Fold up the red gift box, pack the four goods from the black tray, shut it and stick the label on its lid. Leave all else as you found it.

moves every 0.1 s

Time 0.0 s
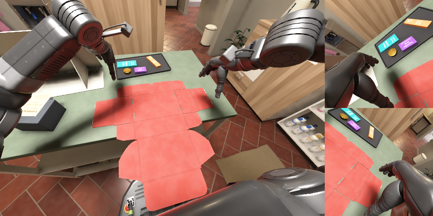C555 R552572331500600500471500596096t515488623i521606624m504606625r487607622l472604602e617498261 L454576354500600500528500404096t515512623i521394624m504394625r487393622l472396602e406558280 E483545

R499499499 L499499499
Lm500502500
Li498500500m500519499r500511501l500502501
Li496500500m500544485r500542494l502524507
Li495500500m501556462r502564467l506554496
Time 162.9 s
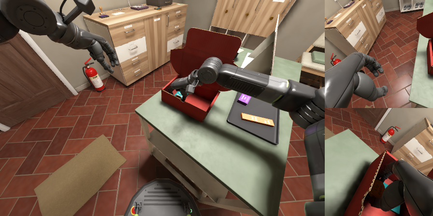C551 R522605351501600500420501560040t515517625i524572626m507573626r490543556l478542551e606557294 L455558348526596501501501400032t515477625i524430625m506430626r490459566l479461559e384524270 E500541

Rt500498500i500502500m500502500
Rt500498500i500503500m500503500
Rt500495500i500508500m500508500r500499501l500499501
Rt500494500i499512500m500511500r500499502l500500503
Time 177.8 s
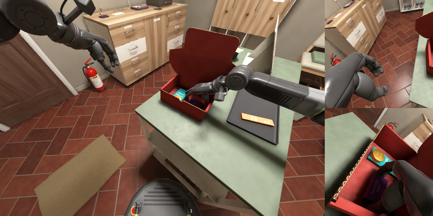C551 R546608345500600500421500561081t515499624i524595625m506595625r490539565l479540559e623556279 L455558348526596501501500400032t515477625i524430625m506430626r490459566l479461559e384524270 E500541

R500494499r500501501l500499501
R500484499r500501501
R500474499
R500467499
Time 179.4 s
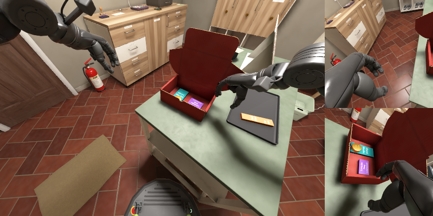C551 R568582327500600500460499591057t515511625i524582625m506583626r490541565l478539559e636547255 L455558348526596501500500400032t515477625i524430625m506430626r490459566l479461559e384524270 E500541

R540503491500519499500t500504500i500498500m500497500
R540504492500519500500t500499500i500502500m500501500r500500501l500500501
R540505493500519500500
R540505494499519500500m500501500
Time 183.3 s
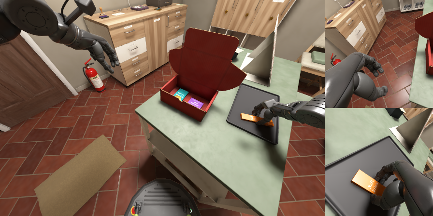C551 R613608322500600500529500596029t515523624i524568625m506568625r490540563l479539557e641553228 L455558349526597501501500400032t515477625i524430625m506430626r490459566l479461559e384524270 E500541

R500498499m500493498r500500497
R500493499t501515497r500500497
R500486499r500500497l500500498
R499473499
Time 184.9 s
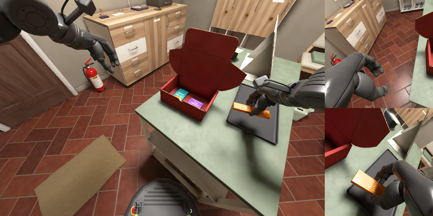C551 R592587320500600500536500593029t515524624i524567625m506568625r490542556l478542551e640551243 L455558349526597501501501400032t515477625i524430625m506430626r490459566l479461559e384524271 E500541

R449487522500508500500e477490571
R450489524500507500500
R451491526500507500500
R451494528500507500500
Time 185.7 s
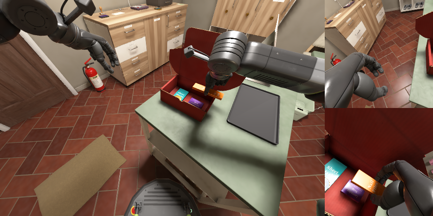C551 R550582344500600499556501583029t515524624i524567625m506568625r490542556l478542551e611543290 L455558348526596501501500400032t515477625i524430625m506430626r490459566l479461559e384524270 E500541

R458505532501505500500e452485530
R462513530501503500500
R477523519
R492530507
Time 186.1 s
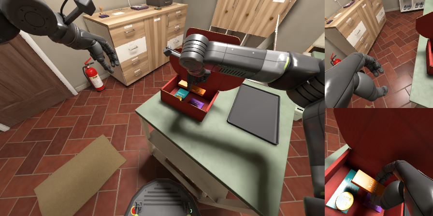C551 R538588354501600500560500580029t515524624i524567625m506568625r490542556l478542551e595540300 L455558348526596501501500400032t515477625i524430625m506430626r490459566l479461559e385524270 E500541

R501534499
R502533498
R502527499
R501520499e499508501
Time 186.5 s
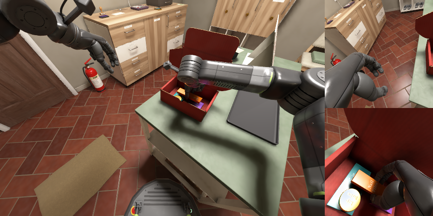C551 R538601354500600500559500580029t515524624i524567625m506568625r490542556l478542551e595548301 L455558348526596501501501400032t515477625i524430625m506430626r490459566l479461559e384524270 E500541

R501512499
R500506499500501500500t501511498i499494499m500494498r500501500
Rt500504499i500498499m500498499r500501500
R501500499500500500500t500499500i500501500m500501500r500499500
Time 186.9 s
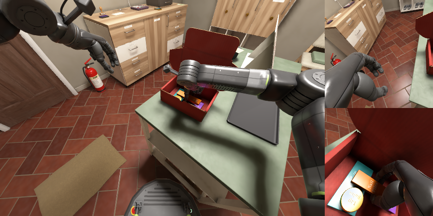C551 R538604354500600500560500580030t515523624i524568625m507568625r490543556l478542551e594549301 L455558348526596501501501400032t515477625i524430625m506430626r490459566l479461559e384524270 E500541

Rt500499500i500502500m500502500r500499500
Rt500499500i500502500m500502500
Rt500498500i500502500m500502500
Rt500495500i500506500m500506500r500500501l500499501
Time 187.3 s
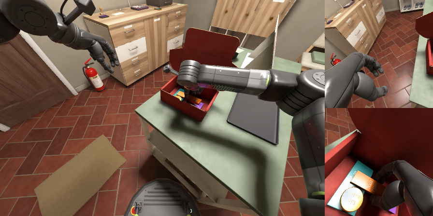C551 R538604354500600500560500580035t515521625i524570625m507571625r490542556l478542551e595549301 L455558348526596501501501400032t515477625i524430625m506430626r490459566l479461559e384524270 E500541

Rt500494500i500507500m500507500r500498503
Rt500497500r500499506l501498505
Rr500499504l500499504
Rr500500503l501498504
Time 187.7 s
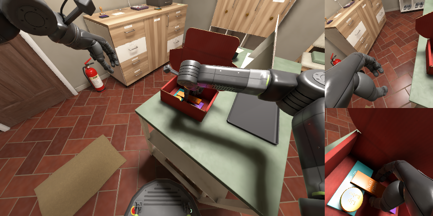C551 R538604354500600500560500580045t514517625i524577625m507577625r490540561l478540555e595549301 L455558348526596501501500400032t515477625i524430625m506430626r490459566l479461559e384524270 E500541

Rr500500502l501498503
Rl501499503
Rr500500502
Rr500500502
Rr500500502l500500501
Rr500500502l500500501
hold
R501499499
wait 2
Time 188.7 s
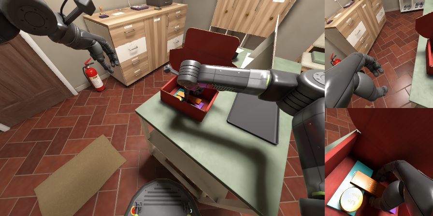C551 R538604354500600500560500580045t514517625i524577625m507577625r490540566l479539559e595549301 L455558348526596501501501400032t515477625i524430625m506430626r490459566l479461559e384524270 E500541

R501490499 L503498499
R501480499 L506497500
R501473499 L508497500
R501473499 L508497500
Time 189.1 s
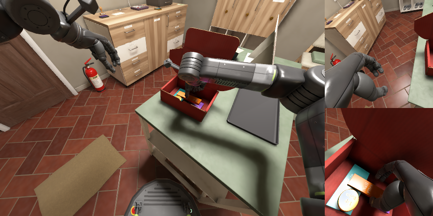C551 R538598354500600500560500580045t514517625i524577625m507577625r490540566l479539559e595546300 L457558348526596501500501400032t515477625i524430625m506430626r490459566l479461559e385523271 E500541

R501472499 L507497500
R501472498500499501500t501503500i500497500m500497500 L507497501
R506470492501493503500t501505500i500495500m500495500e515486490 L507498500
R513468485502486505500t500505500i500495500m500495500e532488480 L508497500
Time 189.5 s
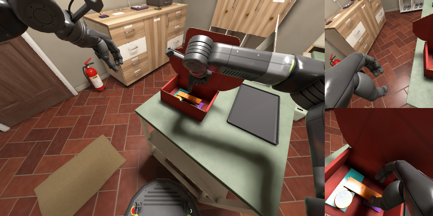C551 R539585352498600501555501584039t515520625i524574625m507574625r490540566l479539559e597541298 L460557349526596500501500400032t515477625i524430625m506430626r490459566l479461559e387522272 E500541

R517466480503483507500t500505500i500495500m500495500e539491474 L508497500
R517467479502482507500t500504499i499498499m500498499e538494472 L509497500
R517467481502482507500t500501500i500498500m500498500 L508497500
R516467481502482508500t500503500i500498500m500498500 L507497501
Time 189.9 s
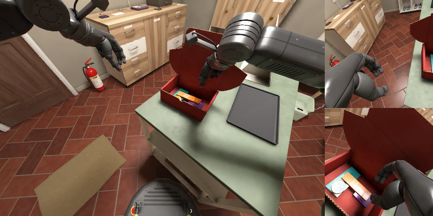C551 R544573346489599502535502594031t515524624i523570625m507570625r490540566l479539559e612538288 L462556350526596501500501400032t515477625i524430625m506430626r490459566l479461559e389521274 E500541

R516467481502482508500t500507499i500496500m500496500r500500498l500501498 L506497501
R516467481502482507500t499500500i500500501m499500500r500500501l500501500 L506498501
R516467481502481507500t500498500i500501500m500501500r500500501l500500501 L507498500
R515469482502483507500i500502500 L506498500
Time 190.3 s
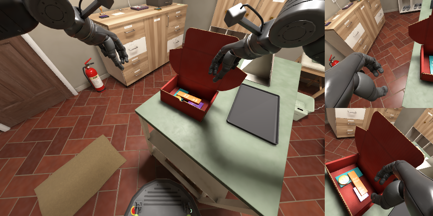C551 R550561338479598501510501599028t515526624i524569626m506569625r490540566l479539559e624539276 L465556350526596501501500400032t515477625i524430625m506430626r490459566l479461559e391520276 E500541

R510479488502489505500 L504498500
R504491494
hold
L499499499
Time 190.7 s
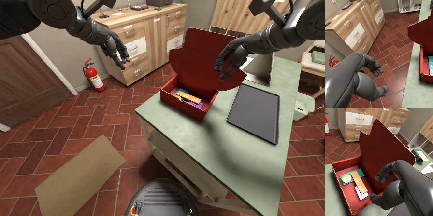C551 R553555335474597501500499600031t515524624i524570625m506570625r490540566l479539560e627540271 L466556351526597501501500400032t515477625i524430625m506430626r490459566l479461559e391520277 E500541

L499499498500501500500
L500498498
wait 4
R499499499
hold
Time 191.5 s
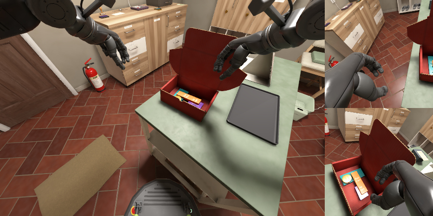C551 R553555335474597501501500600031t515524624i524570625m506570625r490540566l479539560e627540271 L466555351526597500500500400032t515477625i524430625m506430626r490459566l479461559e391520276 E500541

hold
hold
B501503496
B506511483
R498499500 B512522465
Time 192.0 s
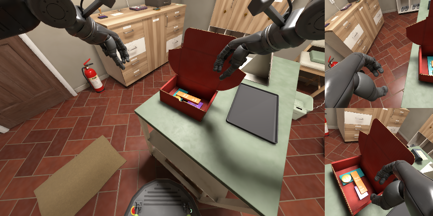C551 R553556336474597501500499600031t515524624i524570625m506570625r490540566l479539560e626540272 L466555351526597501500501400032t515477625i524430625m506430626r490459566l479461559e390520277 E500541

B518532449
B522539439
B525542434
B524540436
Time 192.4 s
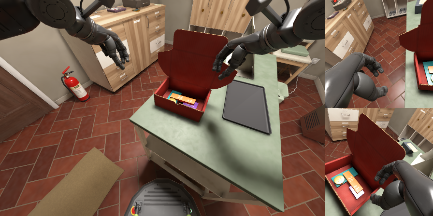C551 R552556336474597500500500600031t515524624i524570625m506570625r490540566l479539560e626540270 L466556351526596500500500400032t515477625i524430625m506430626r490459566l479461559e390520281 E500541

B520535445
B514526458
B508515475
B503508488
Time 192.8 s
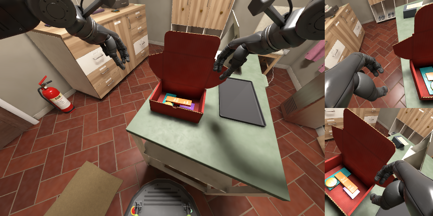C551 R553555335474597500501500600031t515524624i524570625m506570625r490540566l479539560e628540270 L466556350526596500500500400032t515477625i524430625m506430626r490459566l479461559e392519276 E500541

B502511484
B504522468
B507535451
B509544441
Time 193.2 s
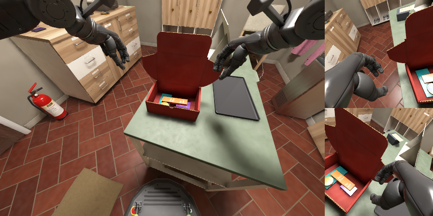C551 R552556336474596501501499600031t515524624i524570625m506570625r490540566l479539560e625540272 L465555351526597500500501400032t515477625i524430625m506430626r490459566l479461559e389520277 E500541

B510547435
B510545436
B508540444
L504498499500500501500 B506531456
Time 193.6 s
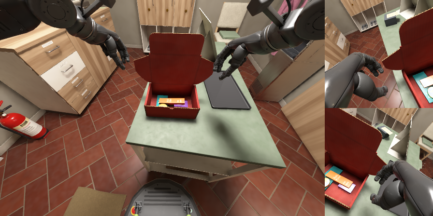C551 R553556336474597501501500600031t515524624i524570625m506570625r490540566l479539560e628540271 L466556351526596500500500400032t515477625i524430625m506430626r490459566l479461559e392520277 E500541

B503518473
R503499498
hold
hold
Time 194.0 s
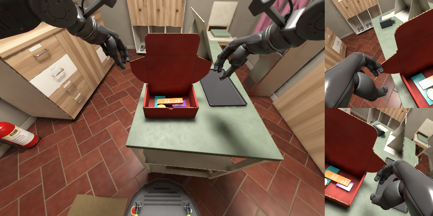C551 R553556335474597501501500600031t515524624i524570625m506570625r490540566l479539560e628540271 L466556350526597500500500400032t515477625i524430625m506430626r490459566l479461559e392519277 E500541

hold
hold
hold
hold
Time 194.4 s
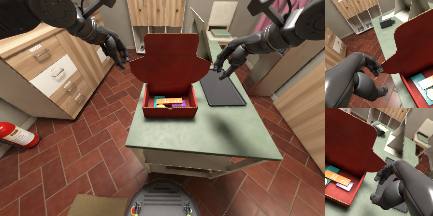C551 R553556335474597500501500600031t515524624i524570625m506570625r490540566l479539560e627540271 L466556351526597500500500400032t515477625i524430625m506430626r490459566l479461559e392520276 E500541

hold
R499487515
R496477533 L501497501
R494479547 L506486512
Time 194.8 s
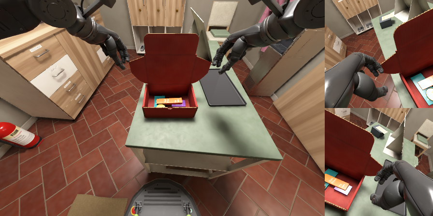C551 R552551342474597500501500600031t515524624i524570625m506570625r490540566l479539560e623538276 L466555351526597500500500400032t515477625i524430625m506430626r490459566l479461559e391520277 E500541

R492491551 L513477523
R493505550500500500500e476497525 L520488531
R493515544t500503500i500497500m500497500 L522507532t500496500i500503500m500503500
R495518527i500499500m500499500 L514517521t500495499i499501500m500502499
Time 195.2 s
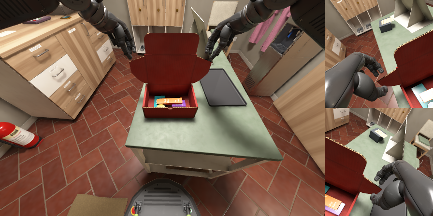C551 R549552361474597499500501600030t515524624i524569625m506569625r490540566l479539560e613536286 L473552362526597499500500400031t515476625i524431625m506431626r490459566l479461559e401518285 E500541

R497518510t501508498i500496499m500496499r500500498l500501498 L505516508t500490498i499504499m500505498r500500498l500500499
R500515499t500501500i500499500m500499500r499500500l501500500 L499514499t500498500i500501500m500501500r499500500l500501500
R500513497t500506499i500497499m500497499r500500499l500500499 L499513497t500494499i500503500m500503500r500500499l500500499e499503501
R500509499t499498501i500500501m500499501r500500501l500500501 L500509498t500503501i500500501m500500501r500500501l500500501
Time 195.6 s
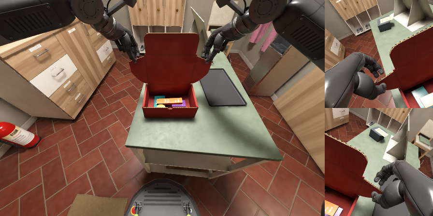C551 R549558364474597500500500600023t516529624i524567625m506566625r490540566l479539559e614540286 L474558364526597500500500400021t515470624i524433625m506434625r490459565l479461559e402520286 E500541

Rt500502500i500499500m500498500 Li500501500
Rt501508498i499496499m500495499r500500498l500501498
Rt500501500i500498500m500498500r499500500l501500500 Lt500498500i500503500m500502500
Rt500502501i500497501m500496501 Lt500495500i500505500m500505500
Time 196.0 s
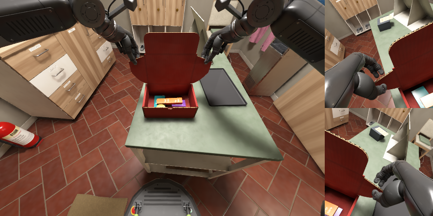C551 R549560364474597500500500600013t516534623i523563624m506562624r490540565l479540558e614540286 L474559364526597500500500400022t515471624i524435625m506435625r490459566l479461560e402520286 E500541

Ri501498501m500497501r500500501
Rt499502501i500495500m500495500l500500501 Lt500496500i500505500m500505500
Rt500504500i500494500m500494500 Lt500496500i500505500m500505500
Rt500505500i500495500m500495500 Lt500496500i500505500m500505500
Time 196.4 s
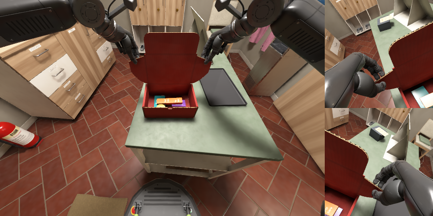C551 R549559364474597500500500600009t515534625i524559626m507558625r490540566l479539560e614540286 L474559364526597500500500400010t515466624i524441626m506441625r490459566l479461560e402520286 E500541

Rt500505500i500495500m500495500 Lt500496500i500506500m500505500
Rt500505500i500494500m500494500 Lt499495500i500505500m500505500
Rt500505500i500494500 Lt499495500i500506500m500505500
Rt500504499i500498499m500498499 Lt500498500i500503500m500502500
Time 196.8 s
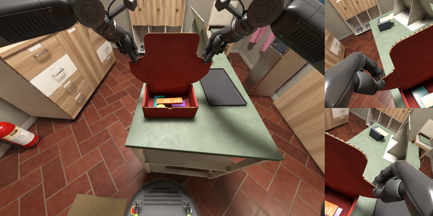C551 R549559364474597500500500600000t515538625i524553626m507553626r490540566l479539560e614540286 L474559364526597500500500400001t515462625i524446626m506446626r490459566l479461560e402520286 E500541

Rt501511496i499497498m499496497r500500498l500500498 Lt501493497i499504498m500503498r500500499l500500499
Rt502517493i498495497m499493495r500500497 Lt502486494i498506496m500505496r500500497l501500497
R500499499500501500500t502517493i498493497m499492495l501500497 L500499499500499500500t502482492i498508496m500507495
R500498497500507500500t502517493i498492497m499490495r500500497l501501497 L499498497500492500500t502483493r500500497
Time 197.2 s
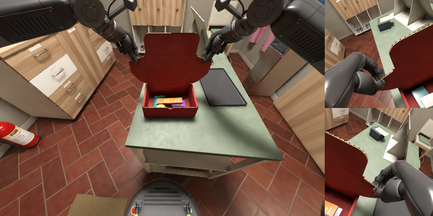C551 R549560364474597500501500600000t515540624i524553625m507553625r490540563l479539558e614540286 L474560364526597500500500400000t515460624i524447625m506447625r490459564l479461557e402520286 E500541

R500498494500515500500r500500497 L500498495500485500500i498509497m499508496r500500497l501500498
R500498493501520500500l501500498 L500498493500481500500t501485494l500500498
R499499493501520500500r500500497l500500498 L500499493500480500500r500500497l500500498
R499499494500517500500 L500499494500482500500t502484494r500500497l500500498
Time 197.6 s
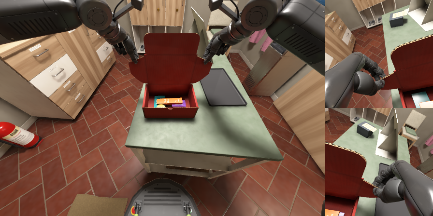C551 R548559363474596506521499598000t515540624i523552625m506554626r490540561l479540555e613539287 L474559363525597505520500402000t515460624i524448625m506446625r490460561l479461555e405516286 E500541

R498499494500514501500r500501497l500500498 L501499494500486499500
R498499493500513501500 L501499493501488499500i498506497r500499497l500499498e508491500
R498499492500512501500i499495498m499489494r500501498l500501498 L501499492501488499500e508490499
R497498492500512502500 L502498492500488498500
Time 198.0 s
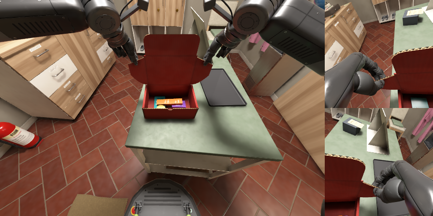C551 R548560360475596512542500591000t514540624i523551625m506555626r490541558l479540553e612537288 L475560361525596512541501409000t514460624i524449625m506445625r491459558l479460553e408512286 E500541

R496499493500511502500 L503499493500488497500t505484494i498505498m499510495r499499499l500499499
R496499494500511502500m499487494r499501499l500501499 L503499494500489497500
R495499493500511503500e495495503 L504499493500489497500
R493499491500513506500 L506499491499487494500t506484494m500511495r500499499l500499499
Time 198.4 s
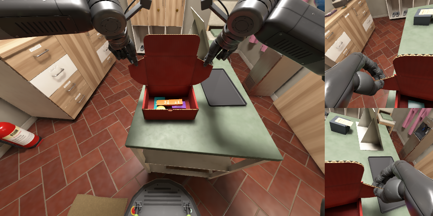C551 R548560359475595516554501584000t513540624i523551625m507555626r490542556l478541551e610536288 L475560359526595516554499416000t513460624i523449625m505445626r490458557l478459552e410511286 E500541

R491499490499515509500 L508499489499485491500
R490499490499516511500t506516494m498486493r500501499 L510499490499484489500
R489499491499515512500 L510500491499484488500i499508497
R488500491500515512500i498493497m499489494 L511500491500485488500e506498502
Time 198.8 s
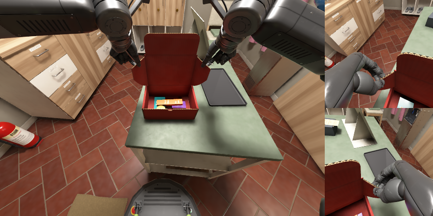C551 R545559355466591522572510569000t514540624i524553625m505552625r490543556l478542551e609536290 L478559355534591522572490431000t515460624i524447626m506447625r490457556l478458551e412510287 E500541

R488500493501515512500 L512500492500485488500e506497502
R487500494501516511500i498491497m501492496 L513500493501485489500i497510496m499507497e509497503
R487500495501515510500 L513500494501485490500
R486501496501514509500 L513501496501485491500
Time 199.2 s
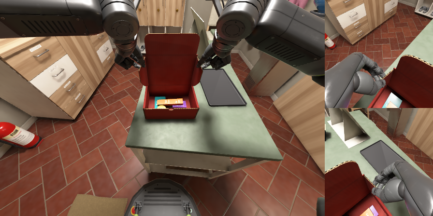C551 R541560354459586532583521551000t518539625i524555626m507552625r490543556l478542551e606537292 L482560354541586532583479448000t517461624i524445626m506448624r490457556l478458551e414509287 E500541

R485500497500514508500t500518493i497489496 L514500497500486492500
R484500499500513507500e483496510 L515500499500487493500
R484499500499513505500e483489508 L515500500499487494500t501483494m500505498
R485500500499511504500t497519493i498489496e484489507 L514500501499489496500
